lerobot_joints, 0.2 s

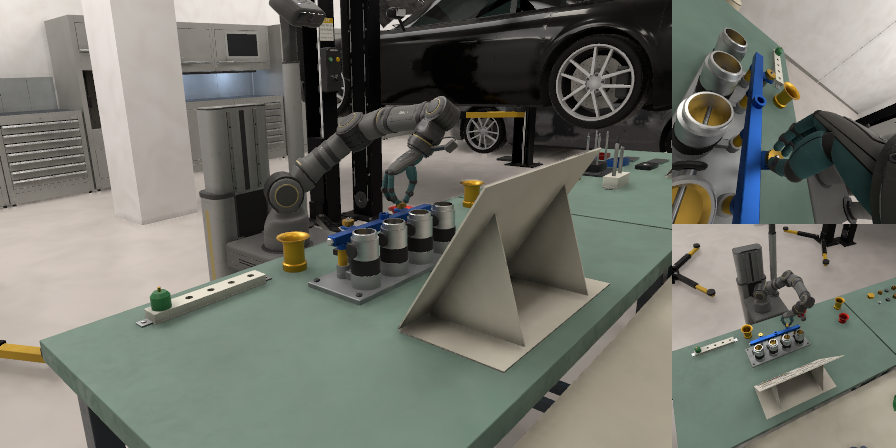R joints 121 -52 96 71 16 108 104, 453 26 130, 1 0 -100, -56 -83 -1, 11, tips 14 27 103, 18 49 104, 3 52 104. Torso joints 431. Base. Camera 1188 -921 419, -68 68 -28, 71 70 -4
{"j1.pos": 121.2, "j2.pos": -52.1, "j3.pos": 96.0, "j4.pos": 71.0, "j5.pos": 16.3, "j6.pos": 108.2, "j7.pos": 103.9, "grip.pos": 13, "thumb_x.pos": 13.5, "thumb_y.pos": 27.4, "thumb_z.pos": 103.1, "index_x.pos": 17.8, "index_y.pos": 49.2, "index_z.pos": 104.2, "middle_x.pos": 3.5, "middle_y.pos": 51.8, "middle_z.pos": 104.1, "t1.pos": 430.5, "forward.pos": 0.0, "left.pos": 0.0, "turn_left.pos": 0.0}

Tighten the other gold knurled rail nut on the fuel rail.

{"j1.pos": 124.2, "j2.pos": -53.8, "j3.pos": 96.8, "j4.pos": 68.5, "j5.pos": 18.7, "j6.pos": 112.0, "j7.pos": 108.2, "grip.pos": 30, "thumb_x.pos": 12.5, "thumb_y.pos": 18.9, "thumb_z.pos": 104.1, "index_x.pos": 17.9, "index_y.pos": 59.8, "index_z.pos": 105.2, "middle_x.pos": 3.5, "middle_y.pos": 59.9, "middle_z.pos": 105.1, "t1.pos": 429.9, "forward.pos": 0.1, "left.pos": 0.1, "turn_left.pos": 0.0}
